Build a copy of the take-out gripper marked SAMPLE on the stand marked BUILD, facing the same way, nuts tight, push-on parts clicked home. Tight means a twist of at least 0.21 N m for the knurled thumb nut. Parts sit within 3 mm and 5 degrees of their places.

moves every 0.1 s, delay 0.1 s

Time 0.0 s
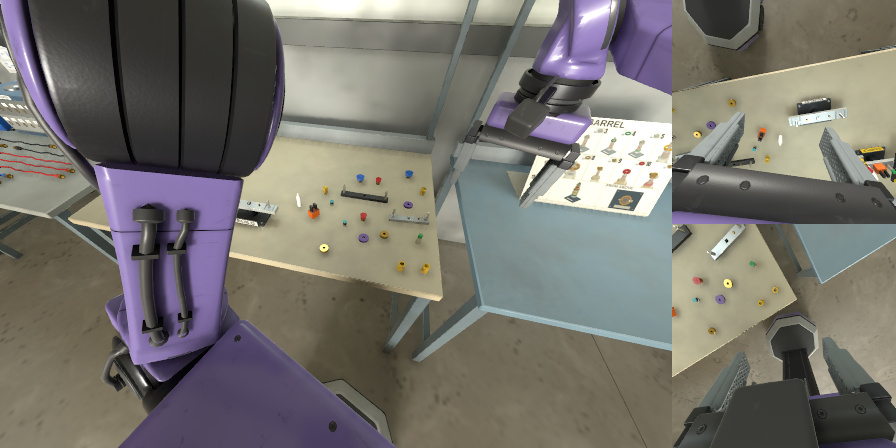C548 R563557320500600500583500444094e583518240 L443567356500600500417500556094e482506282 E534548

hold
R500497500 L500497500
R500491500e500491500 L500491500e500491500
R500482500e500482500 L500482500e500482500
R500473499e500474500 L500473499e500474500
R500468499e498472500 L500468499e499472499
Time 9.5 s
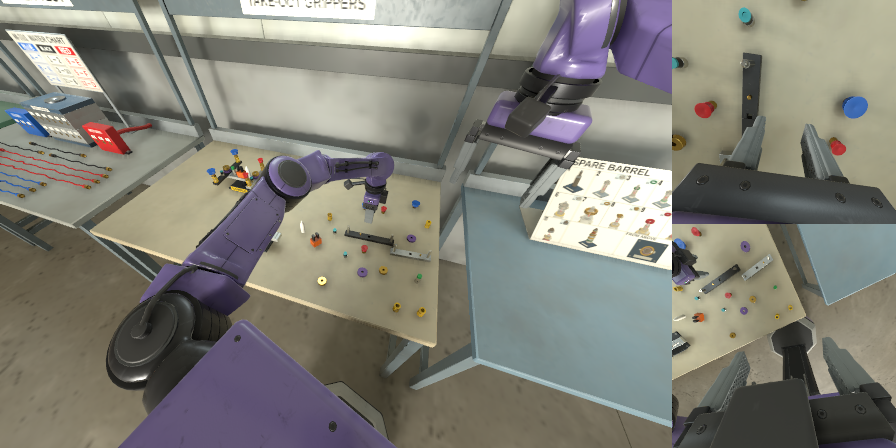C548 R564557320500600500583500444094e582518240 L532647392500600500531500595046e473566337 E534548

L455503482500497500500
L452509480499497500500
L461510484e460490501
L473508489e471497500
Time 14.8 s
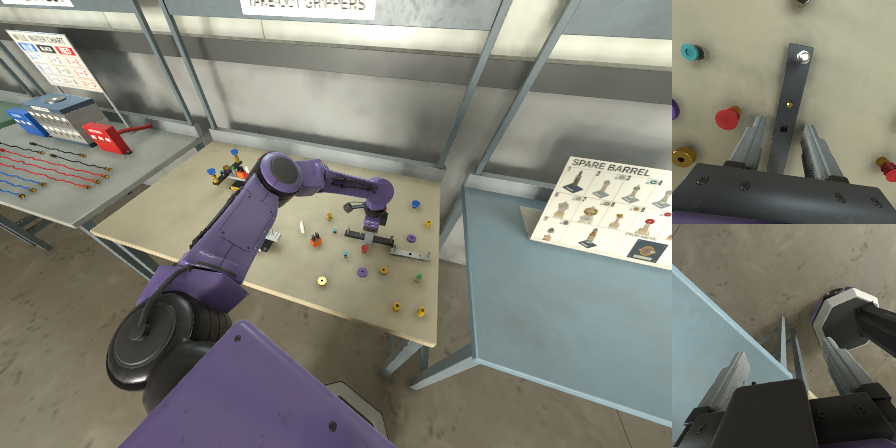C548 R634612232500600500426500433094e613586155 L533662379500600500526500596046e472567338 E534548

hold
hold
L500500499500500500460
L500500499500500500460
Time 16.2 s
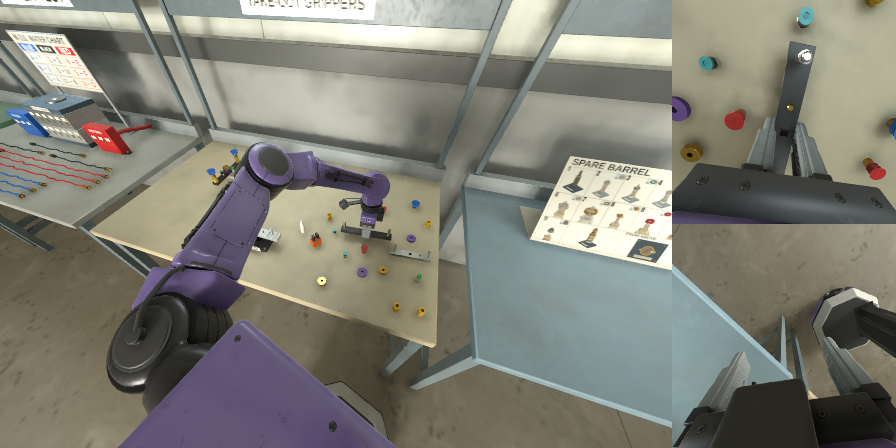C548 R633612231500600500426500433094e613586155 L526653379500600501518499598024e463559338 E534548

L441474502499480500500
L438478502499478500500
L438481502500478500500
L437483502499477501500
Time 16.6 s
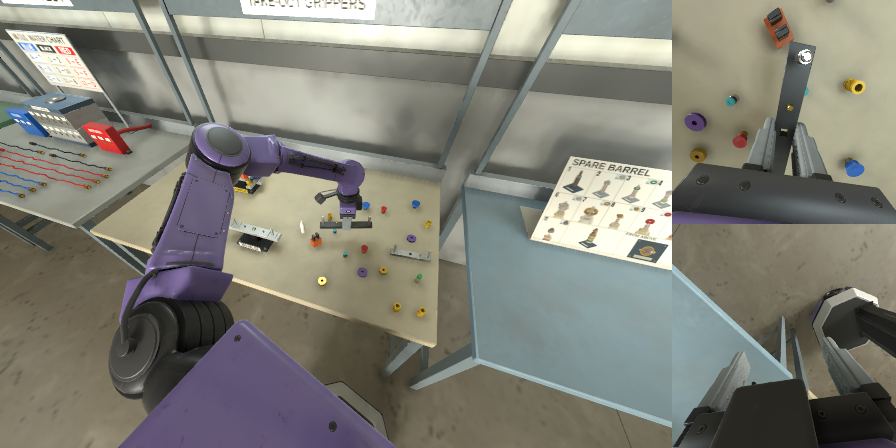C548 R634612231500600500426500433094e613586155 L505645380501600501493499600024e445551336 E534548

L437485502499477501500e448493486
L436486503499477501500
L436487503500477500500
L436488503500477500500
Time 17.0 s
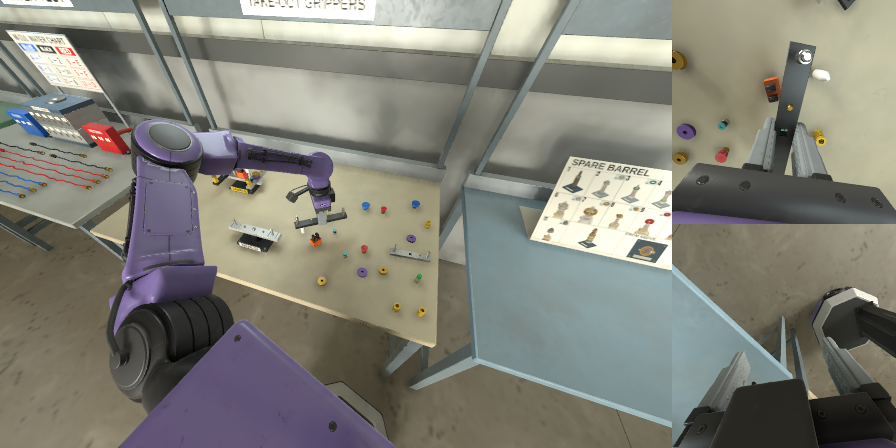C548 R634612231500600500426500433094e613586155 L483640381500600500466500594024e426549331 E534548

L436489502500477501500
L436490502499477501500e453516475
L436492502499477501500
L437494503499478501500
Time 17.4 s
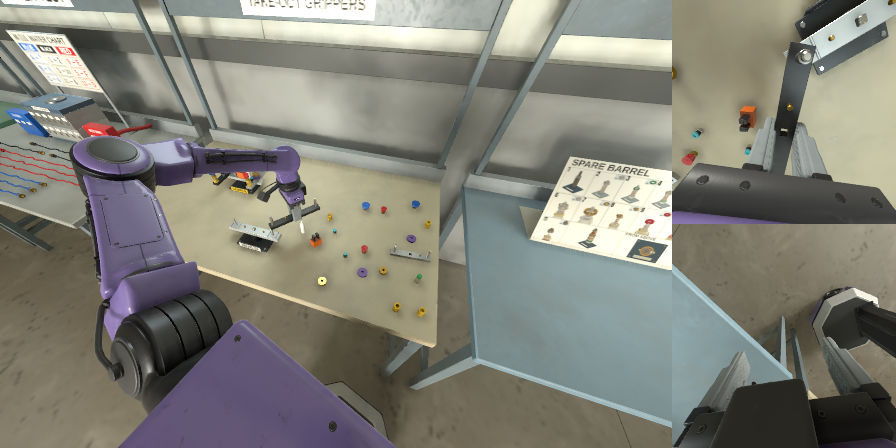C548 R633612231500600500426500433094e613586155 L461636382501600500442500581024e409554322 E534548

L447496502500481501500e463546476
L460497501500485501500e470573478
L469498500500488500500e481581481
L469499501500488501500e490565483
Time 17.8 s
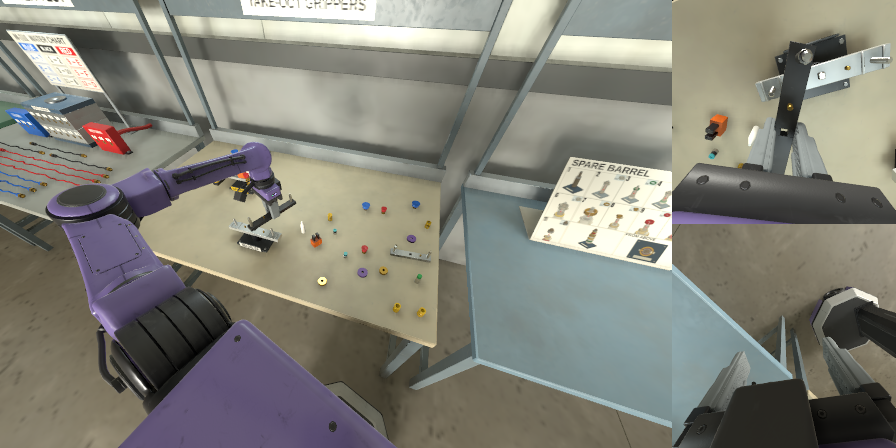C548 R634612231500600500426500433094e613586155 L446635383501600500427500568024e398575314 E534548

L457498501499485501500e492540482
L446497502499481501500e490522480
L438495502500478501500e489513480
L436495502500478501500e491511482
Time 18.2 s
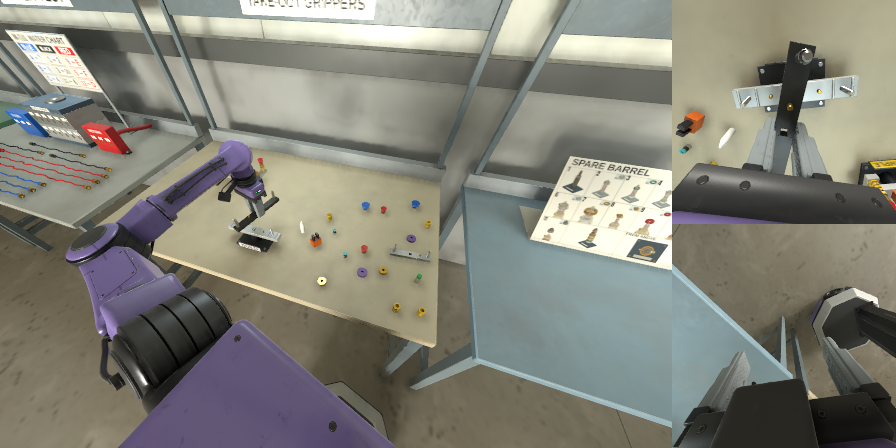C548 R634612231500600500426500433094e613586155 L429634383501600500414501552024e395587307 E534548

L441499502500480501500e494511486
L451505502500483501500e497511490
L468512501500489501500
L484514500500494501500
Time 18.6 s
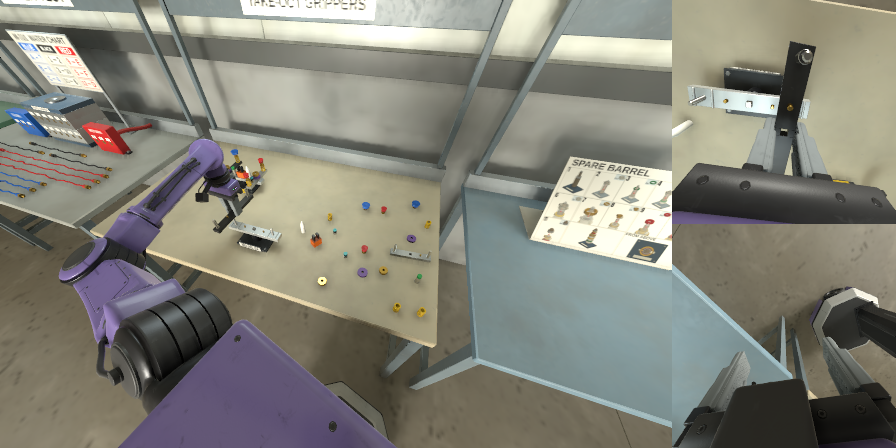C548 R634612231500600500426500433094e613586155 L412636384501600500406500533024e393591302 E534548

L495511500
hold
hold
hold
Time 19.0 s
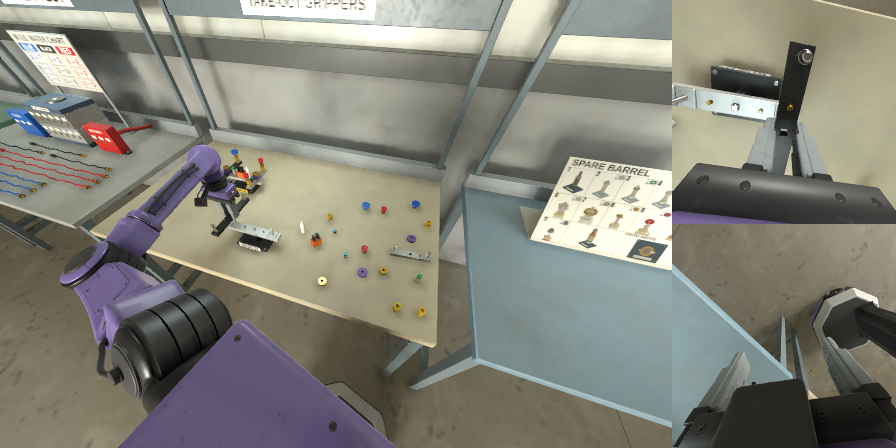C548 R634612231500600500426500433094e613586155 L411639384500600500405500531024e393592302 E534548

L500501500
L500504500
L500507500
L500507500
L500507500
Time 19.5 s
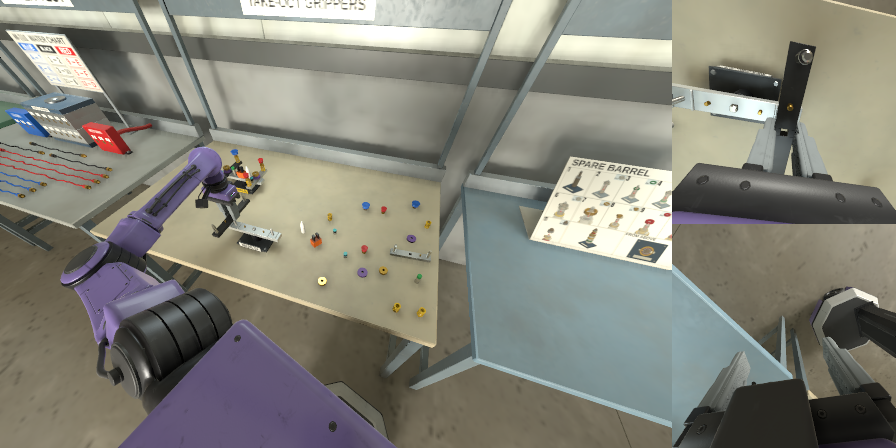C548 R634612231500600500426500433094e613586155 L411641384500600500405500531024e393592302 E534548

L500505500
L500503500
hold
hold
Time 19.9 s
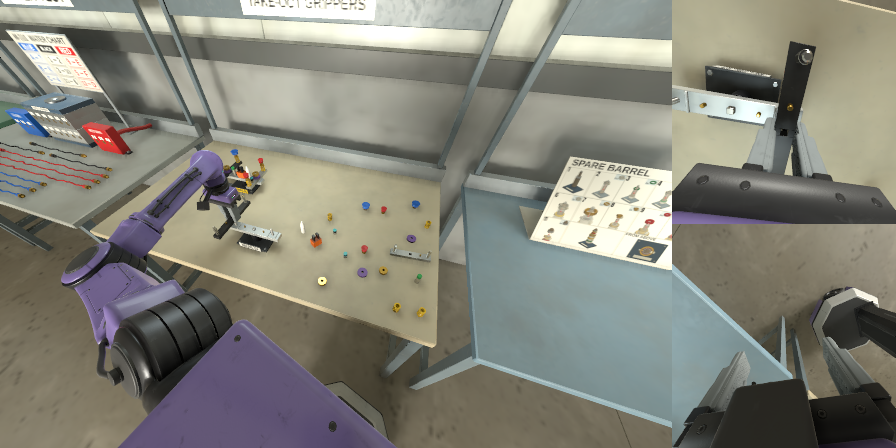C548 R634612231500600500426500433094e613586155 L411643384500600500405500531024e393592302 E534548

hold
L501504500
L501509500
L500515500
L500516499e501506499
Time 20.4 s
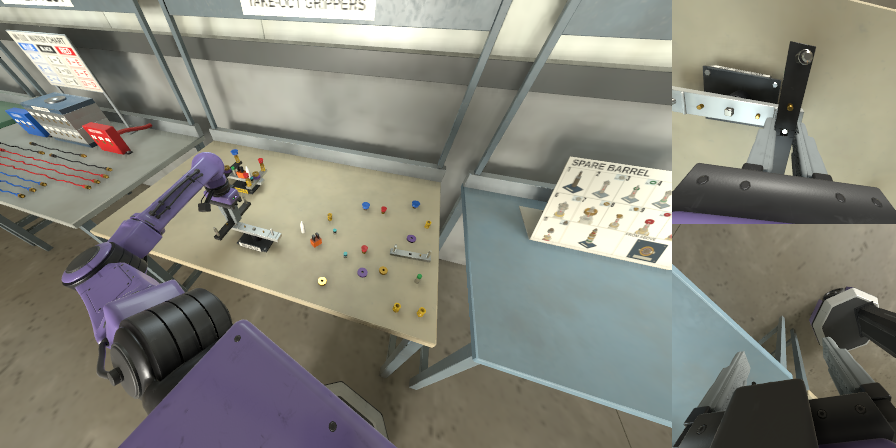C548 R634612231500600500426500433094e613586155 L411646384500600500405500531024e393593302 E534548

L500514499e501505499
L500510499e500501500
L500505500
hold
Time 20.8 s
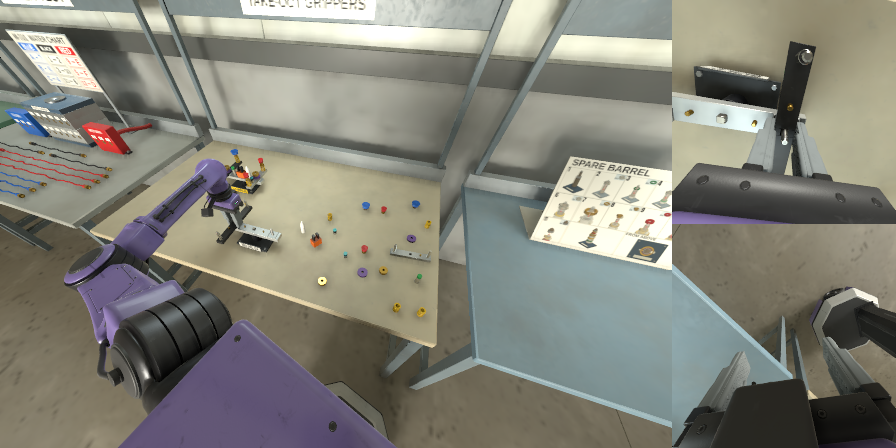C548 R634612231500600500426500433094e613586155 L411650384500600500405500531024e394593302 E534548

hold
hold
L500501500500500500513
hold
hold
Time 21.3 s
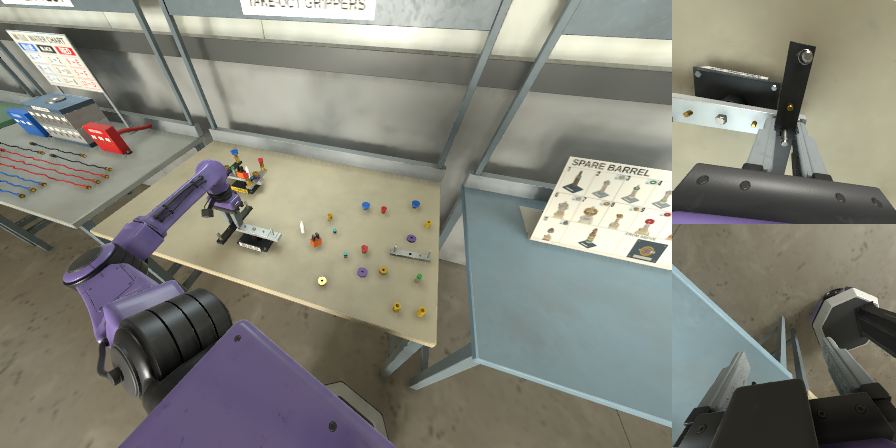C548 R634612232500600500426500433094e613586155 L411650384500600500405500531037e393593302 E534548

hold
L500496500
L500489500
L503476499
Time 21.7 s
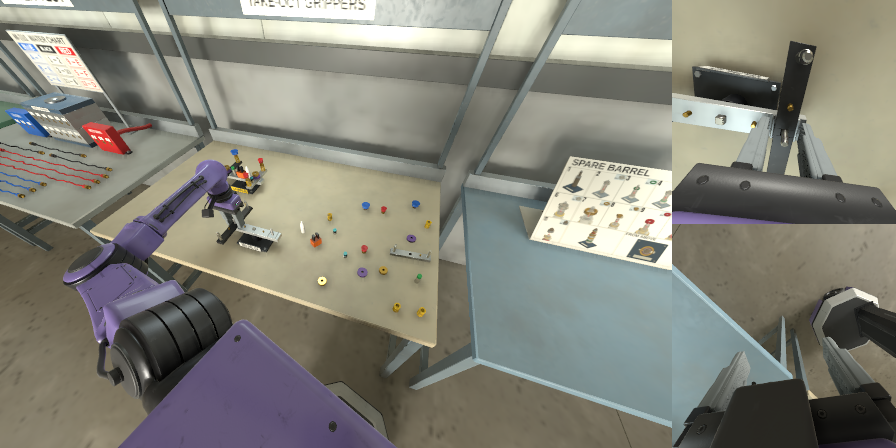C548 R634612231500600500426500433094e613586155 L411650384500600500405500531037e393593302 E534548

L508461499500501500500
L521460496500505500509
L540471493500511500500e501490507
L556488490499516500500e503489510
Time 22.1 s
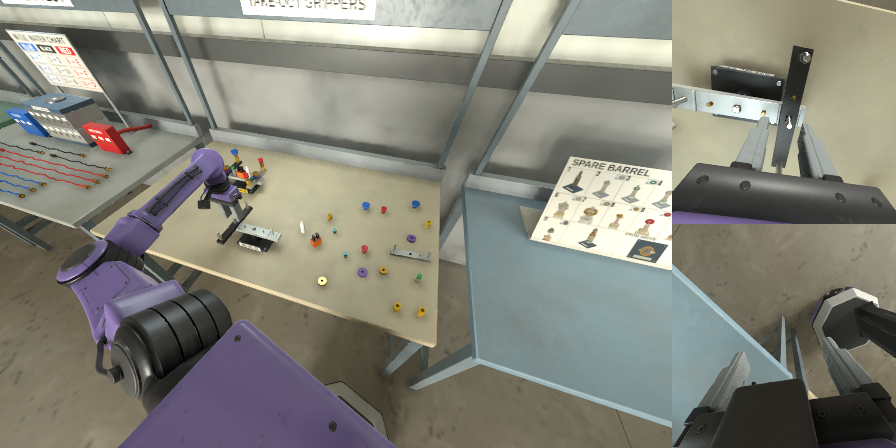C548 R634612232500600500426500433094e613586155 L415638383500600501406500534046e393589303 E534548

L564499490499518500500e505484515
L567505489499518500500e507477519
L568506489500518500500
L568506489500518499500
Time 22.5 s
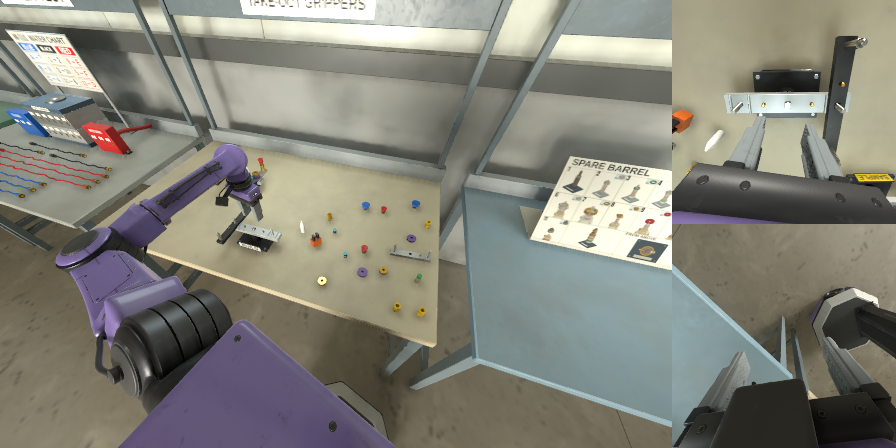C548 R634612231500600500426500433094e613586155 L437637380499600500415499553046e395582309 E534548

L567506489500518499500
L566506489500518499500
L567507489500519499500
L567507489500519499500
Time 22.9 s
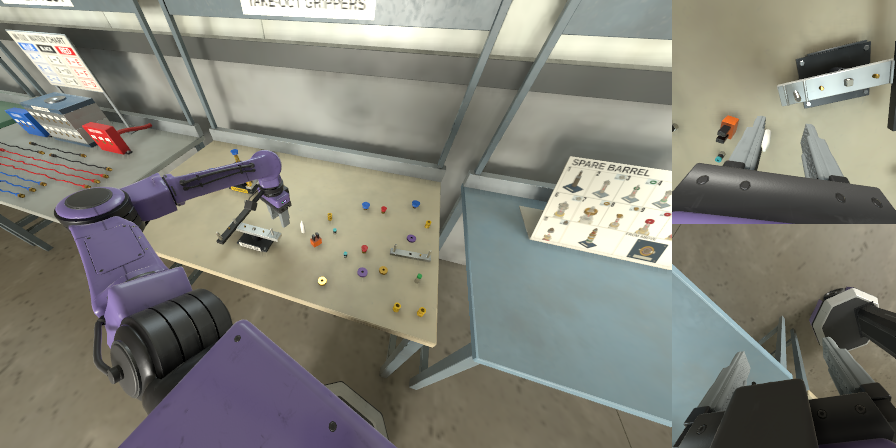C548 R634612232500600500426500433094e613586155 L460639376499600500429499570046e405562320 E534548

L568507489500519499500e548469529
L569507489500518498500
L569507489500518498500
L569507489500518499500
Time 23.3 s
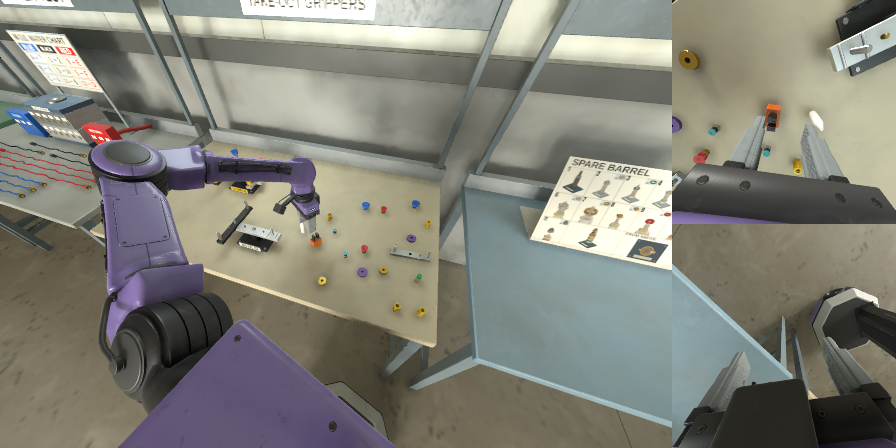C548 R634612232500600500426500433094e613586155 L483641373499600500446500584046e423552330 E534548

L569506488500519499500e556495519
L569506489500519499500
L569507489500519498500
L568507489500519499500
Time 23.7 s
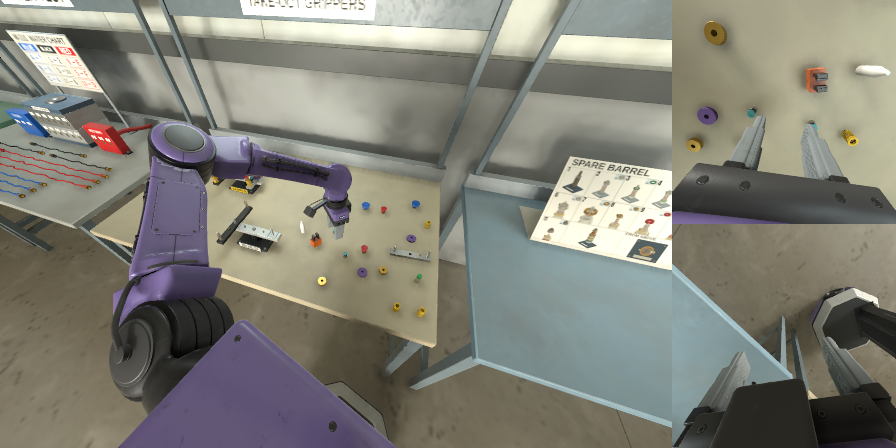C548 R633612232500600500426500433094e613586155 L507644369499600500466500594046e443551336 E534548

L568507489500518499500e558511506
L569506489501518499500e556514502
L569506490501518498500
L568506489500519499500
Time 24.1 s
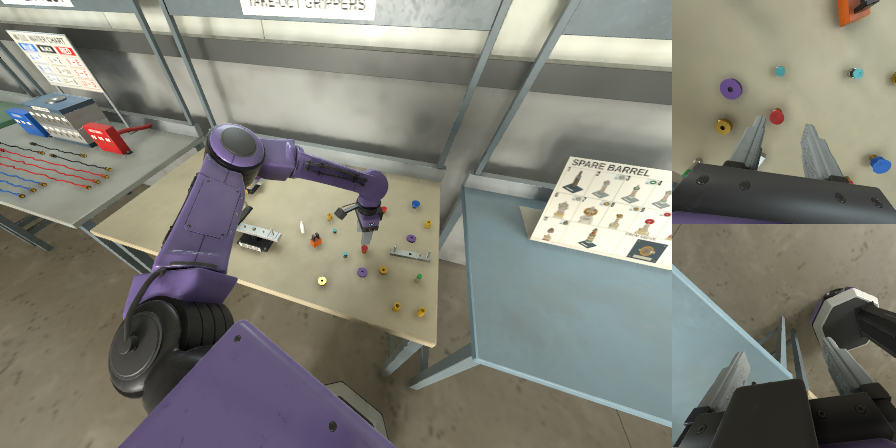C548 R633612232500600500426500433094e613586155 L530646365499600500487500599046e463555338 E534548

L568506490500519499500
L567507489500518499500
L565506490501517499500
L555505491501515499500e547526480
